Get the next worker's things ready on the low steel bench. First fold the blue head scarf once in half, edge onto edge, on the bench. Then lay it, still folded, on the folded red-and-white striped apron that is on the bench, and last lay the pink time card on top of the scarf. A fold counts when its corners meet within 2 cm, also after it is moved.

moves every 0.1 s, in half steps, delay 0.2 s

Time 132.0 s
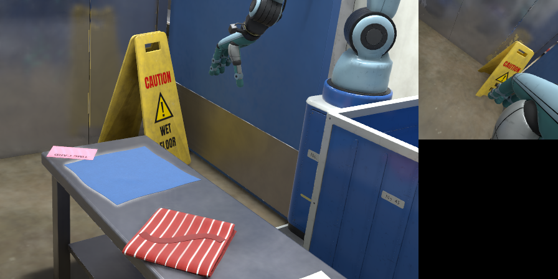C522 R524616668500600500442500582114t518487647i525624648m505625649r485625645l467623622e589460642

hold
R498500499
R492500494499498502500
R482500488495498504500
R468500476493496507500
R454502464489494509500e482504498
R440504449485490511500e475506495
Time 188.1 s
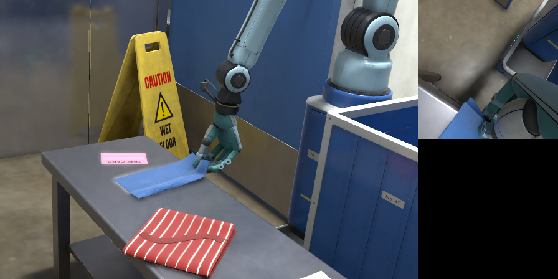C522 R508660596444573461559568543000t518548649i525564650m504560650r485557644l467560630e570501620

R490492483
R488490482
R490494486
hold
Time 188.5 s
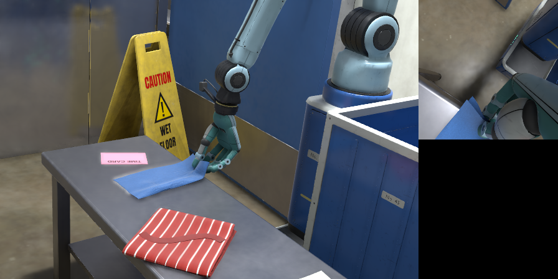C522 R507660594444573461559568543000t518548649i525565650m504560650r485557644l467560630e570501619

hold
R490498493
hold
hold
R488496492t500503499i499494498m501500499r500503501l499503500
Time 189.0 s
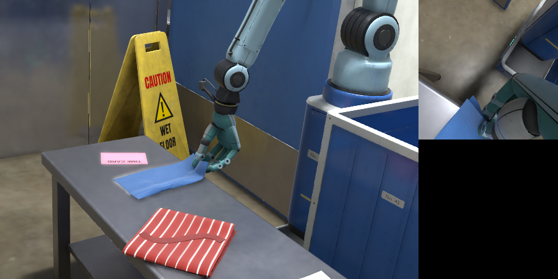C522 R507659593445574462560567543000t518550649i526567651m504561650r485557644l467560630e570501619

R485494490t500490500i500506499m500512500r500510501l497513501
R483492489t499476500i500516500m500520500r499529501l499527501
R486492488t499473500i500518499m500523500r500534501l501525500
R490496490t500480499i499516498m501514499r500522499l502516499
R495498494t500491499i499516497m501512499l502510498
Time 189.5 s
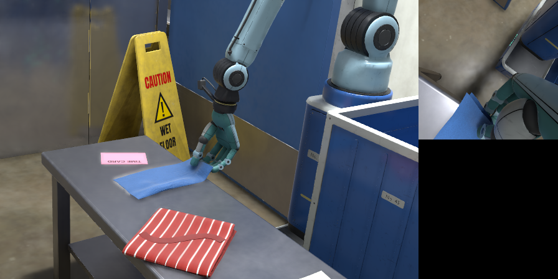C522 R505658592445574461560567543024t518535649i526577650m504576650r485577646l465580632e570500618

R502500501i499508499m500513501
R510504507i500501500m500514501
R512512511i500497501m499512502l500501500
R509518508m500501500
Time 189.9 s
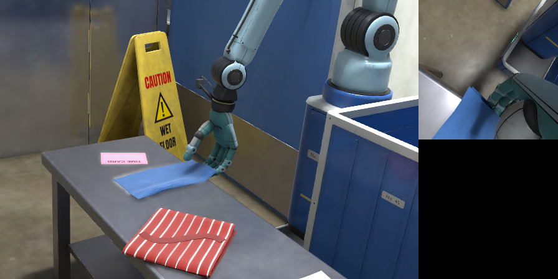C522 R504657591444573461559568543050t518521648i525594648m505585647r485592645l467593630e570500618

R505524503m500496500
R502526501m500495500
R500524500
R500520500
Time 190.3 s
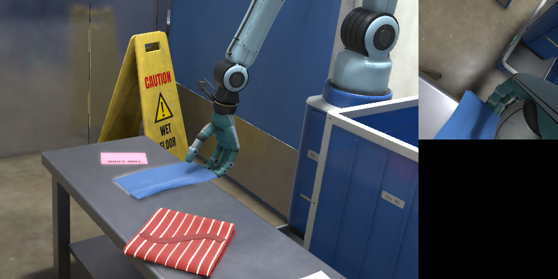C522 R506660593444573461559568543053t518521648i525591649m505593649r485592645l467594630e569502618

R500514500
R500510500
R498508499
R498508499
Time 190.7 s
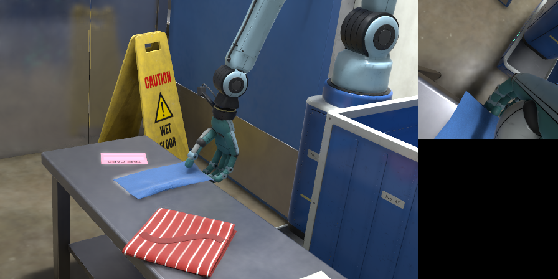C522 R506663593444573461559568543052t518521648i525591649m505591649r485592645l467594630e568504618

hold
hold
hold
hold
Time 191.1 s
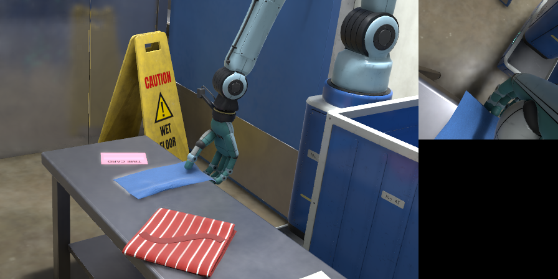C522 R506664593444573461559568543052t518521648i525591649m505591649r485592645l467594630e567505617

R507504507
R513508513
R514514515
R510516510
R502514501
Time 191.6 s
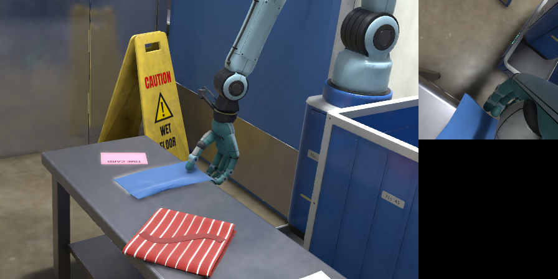C522 R507665594444573461559568543052t518521648i525591649m505591649r485592645l467594630e567505618

R493508495
R488504492
R487502491
R491502492
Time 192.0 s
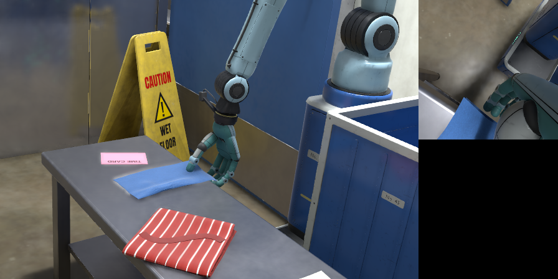C522 R507667594444573461559568543054t517519648i525591649m505591649r485592645l467594630e566506618

R495500494t501502500
R498492499t501503500
R499482502
R501480503
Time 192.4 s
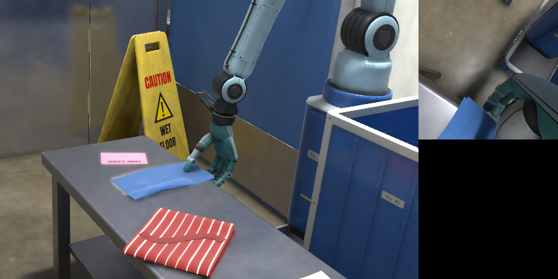C522 R505667593444573461559568543054t518519648i525591649m505591649r485592645l467594630e566506617

Rt499500500
Rt500499500
hold
Rt500499500
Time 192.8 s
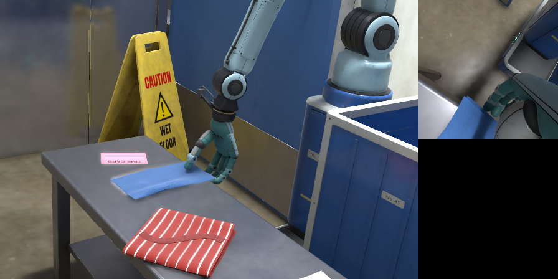C522 R506664593444573461559568543051t518522648i525591649m505591649r485592645l467594630e567504618

hold
R498500499t500503500i500497500m500497500r500497500l500496500
R495502497t500505500i500495500m500495500r500495500l500495500
Rl500495500
R497498498t500504500i500496500m500495500r500495500l500495500
R502496501t500504500i500496500m500495500r500495500l500495500
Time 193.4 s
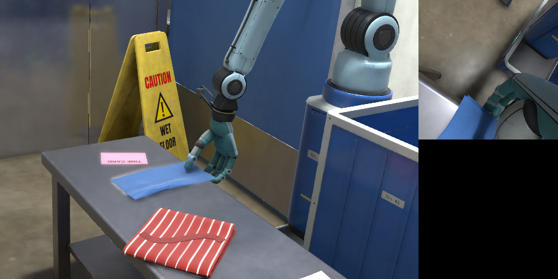C522 R505664593444573461559568543045t518524648i525587649m505587649r485588645l467590630e567504618

R503494502i500496500m500495500r500495500l500495500
R505494503t500504500i500496500m500495500r500495500l500495500
R505494503t500504500i500496500m500495500r500495500l500495500
R505494503t500504500i500496500m500495500r500495500l500495500
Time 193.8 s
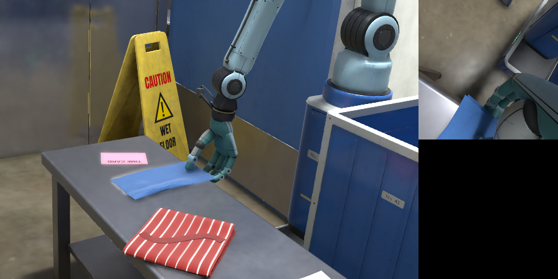C522 R505664593444573461559568543035t518528648i525582649m505581649r485582645l467584630e567504618

R507494505t500504500i500496500m500495500r500495500l500495500
R507494505t500504500i500496500m500495500r500495500l500495500
R507494505t500505500i500496500m500495500r500495500l500495500
R505494503t499505500i500496500m500495500r500495500l500495500
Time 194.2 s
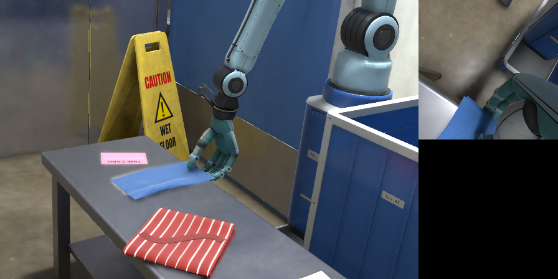C522 R506663594444573461559568543025t518533648i525577649m505575649r485576645l467577630e567503618

R505494503t499505500i500495500m500495500r500495500l500495500
R505494503t500505500i500495500m500495500r500495500l500495500
R505494503t500505500i500495500m500495500r500495500l500495500
R505494503t500505500i500495500m500495500r500495500l500495500
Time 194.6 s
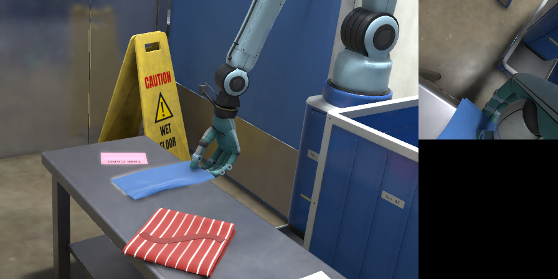C522 R507662594444573461559568543013t518539648i525572649m505568649r485569645l467571630e568502619

R505494503t500505500i500495500m500495500r500495500l500495500
Rt500505500i500495500m500495500r500495500l501495500
Rt500505500i500495500m500495500r500495500l501495500
R497484498501500498500t500506500i500494500m500500499r500495500
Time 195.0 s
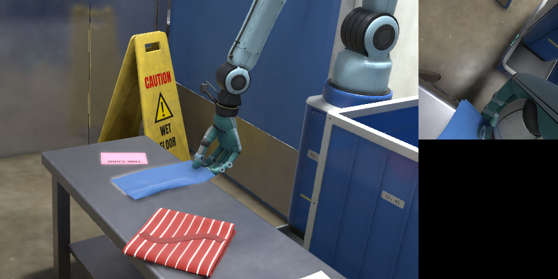C522 R508661595444573461559568543000t518546648i525565649m505562650r485562645l467563630e569501619

R488460492503500495500t500507499i500494499m500500499e515478503
R481432485506500492500t500509499i500493498
R476414481508500488500t500508497i500495498m500496499
R468400476509498487500
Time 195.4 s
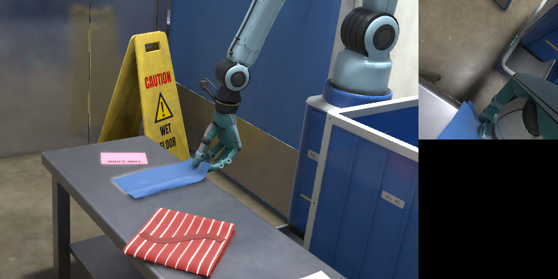C522 R507656594446575462561566544000t518547650i525563650m505562649r485557645l468560630e571499620

R460392470510496485500i499494498
R446386463511494483500
R436382456515492481500
R427380450516492480500
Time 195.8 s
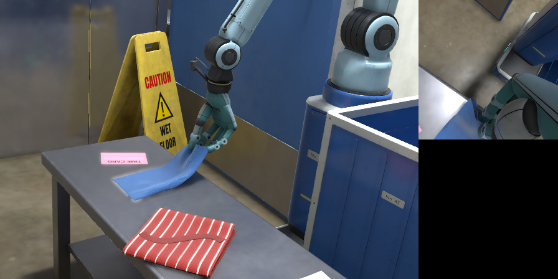C522 R502643591451580464564560547000t517547649i525562650m505560649r485557645l468560630e573492619

R424376448516490480500t501509498
R424376445515488481500
R427374443515482481500
R435370436516472484500
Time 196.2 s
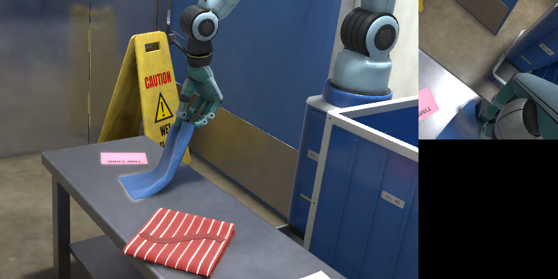C522 R492624583462587469567549555000t517547649i525562650m505560649r485557645l468560630e570487616

R443364427513460487500
R458368420511448491500
R478382412510438492500
R503410407508432496500e518490464
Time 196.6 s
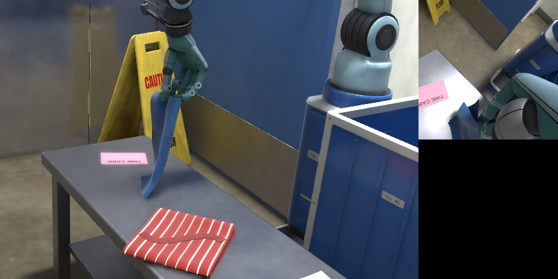C522 R483603573474592472561539569000t517547649i525563650m505560649r485557645l468560630e565484611

R528440403505430496500
R547466403503428499500
R558480401500428500500
R565488401500428500500
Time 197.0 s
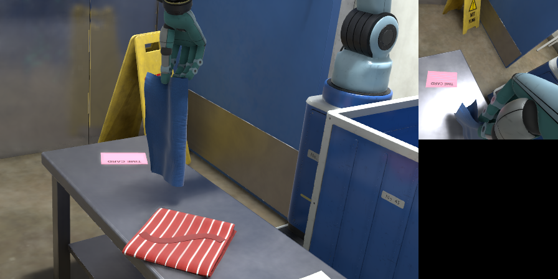C522 R485589557489594468529534590000t517547649i525563650m505560649r485557645l468560630e568482604

R566492400500428500500
R568494401500428500500
R568494401500428500500
R568494401498428499500
